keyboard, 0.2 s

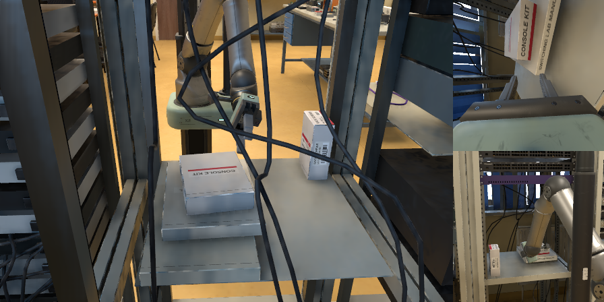R 47 378 832, -2 43 -90, -28 87 41, 47. Base. Camera 468, 0 43 90, 100 -1 0

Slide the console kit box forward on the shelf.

> a9 r19 s12 i7 q5 j8
